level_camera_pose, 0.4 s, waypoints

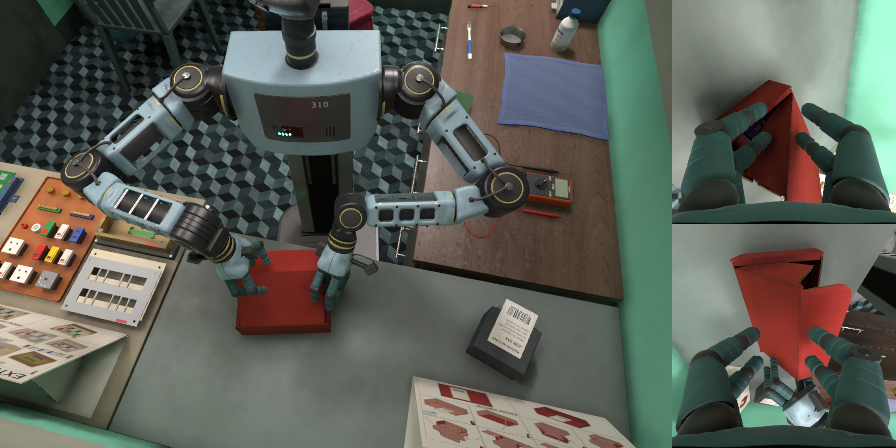R -195 838 329, 28 96 -2, 3 1 100, 49, tips 19 -32 131, 19 33 131, -19 32 131, -19 -32 131. L -48 919 310, -25 80 -54, -36 -60 -72, 35, tips 18 26 131, 19 -25 131, -19 -22 130, -19 21 130. Base. Camera 1834, -3 88 47, 100 3 0
R451709332528596498503501600049t500500500i500500500m500500500r500500500 L488730328475580446464440428035t500500500i500500500m500500500r500500500 B500500500

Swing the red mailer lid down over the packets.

R463716342503600499498501600048 Lt501501500m500498501r500501500
